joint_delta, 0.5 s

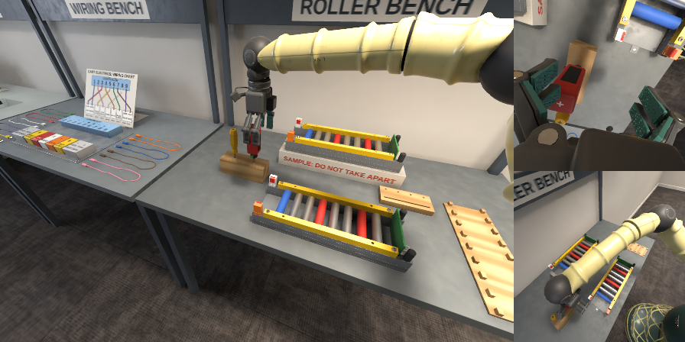R joints 122 8 71 83 123 82 -15, 731 169 222, 1 0 -100, -99 14 -1, 111. Torso joints 530. Base. Camera 134 21 542, 77 20 -61, 25 -97 0

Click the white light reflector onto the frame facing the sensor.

R495498499496505506495499 B500500500
